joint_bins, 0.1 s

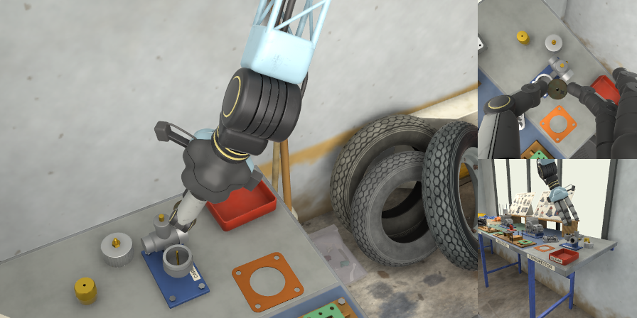R joints 46 71 44 109 60 -45 19, 748 -175 177, 37 -24 -90, -49 -87 3, 30, tips 0 -27 176, 30 95 176, 0 26 178, -30 94 176. Torso joints 794. Camera 803 567 1045, -13 -68 -72, -98 19 -1

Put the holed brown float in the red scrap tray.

135 125 126 133 123 131 129 24 128 128 128 128 128 128 128 128 128 128 128 128 128
